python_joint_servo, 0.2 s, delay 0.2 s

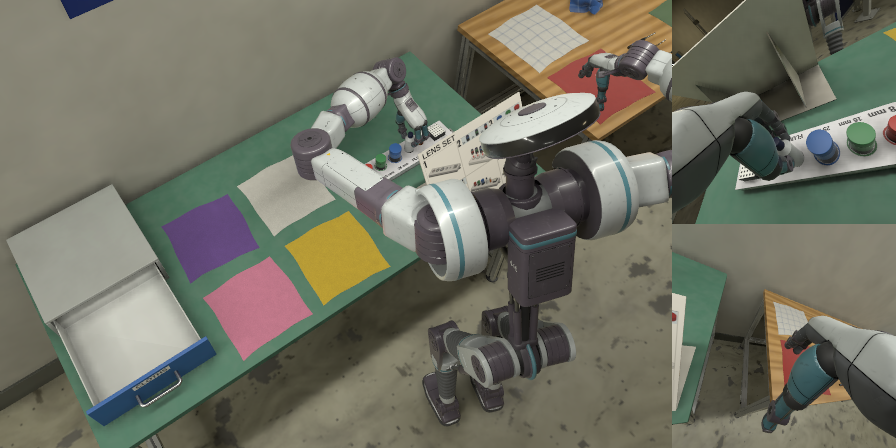R joints 70 107 -50 131 70 -52 47, 518 -502 281, 0 0 -100, 99 -15 0, 119, tips 21 -14 152, 30 130 154, 6 130 155. L joints 98 30 -86 83 113 -88 -97, 663 45 88, 0 1 -100, 84 54 1, 24, tips 22 -36 153, 30 -82 155, 6 -78 154. Torso joints 474. Base. Camera -620 606 1742, 52 -11 -85, -28 -96 -5
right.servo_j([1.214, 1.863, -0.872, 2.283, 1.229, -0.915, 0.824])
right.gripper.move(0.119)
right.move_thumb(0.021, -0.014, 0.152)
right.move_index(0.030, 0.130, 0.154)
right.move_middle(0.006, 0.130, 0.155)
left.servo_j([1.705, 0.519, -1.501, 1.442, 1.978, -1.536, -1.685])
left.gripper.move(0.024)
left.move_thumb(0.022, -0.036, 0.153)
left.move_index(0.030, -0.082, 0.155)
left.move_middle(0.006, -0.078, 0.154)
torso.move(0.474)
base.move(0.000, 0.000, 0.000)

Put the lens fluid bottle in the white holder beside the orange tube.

right.servo_j([1.214, 1.862, -0.871, 2.283, 1.228, -0.916, 0.824])
left.servo_j([1.699, 0.516, -1.502, 1.434, 1.973, -1.534, -1.692])
left.gripper.move(0.009)
left.move_thumb(0.024, -0.049, 0.150)
left.move_index(0.030, -0.073, 0.152)
left.move_middle(0.006, -0.075, 0.153)
